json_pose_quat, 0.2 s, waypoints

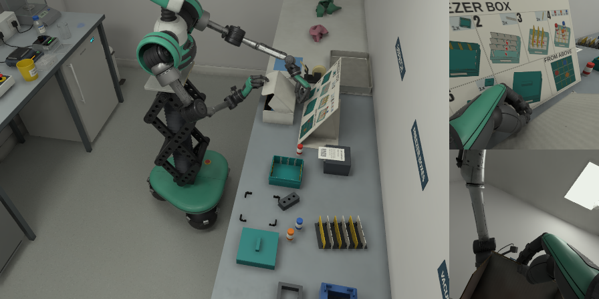R 466 71 163, 96 27 3, -3 -1 100, 0, tips 15 39 124, 23 51 124, 7 54 125, -10 43 56, -22 42 51. L 648 60 62, -13 -52 -84, -97 25 0, 0, tips 15 -43 123, 24 -51 125, 6 -51 125, -10 -41 60, -21 -40 55. Base. Camera 638 -1603 1329, -17 69 -70, 98 20 -4
{"right": {"position": [0.466, 0.071, 0.163], "rotation": [0.434, 0.421, 0.554, 0.573], "gripper": 0.000, "thumb": [0.015, 0.039, 0.124], "index": [0.023, 0.051, 0.124], "middle": [0.007, 0.054, 0.125], "ring": [-0.010, 0.043, 0.056], "little": [-0.022, 0.042, 0.051]}, "left": {"position": [0.648, 0.060, 0.062], "rotation": [0.222, 0.588, -0.758, 0.174], "gripper": 0.000, "thumb": [0.015, -0.043, 0.123], "index": [0.024, -0.051, 0.125], "middle": [0.006, -0.051, 0.125], "ring": [-0.010, -0.041, 0.060], "little": [-0.021, -0.040, 0.055]}, "base": [0.000, 0.000, 0.000]}

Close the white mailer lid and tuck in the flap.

{"right": {"position": [0.470, 0.070, 0.144], "rotation": [0.405, 0.454, 0.577, 0.545], "thumb": [0.015, 0.038, 0.124], "index": [0.023, 0.052, 0.124], "middle": [0.006, 0.054, 0.125], "ring": [-0.010, 0.043, 0.055]}, "left": {"position": [0.647, 0.060, 0.060], "rotation": [0.222, 0.588, -0.758, 0.173], "thumb": [0.016, -0.043, 0.123], "index": [0.023, -0.049, 0.125], "middle": [0.006, -0.048, 0.124], "ring": [-0.010, -0.041, 0.061], "little": [-0.020, -0.040, 0.055]}}
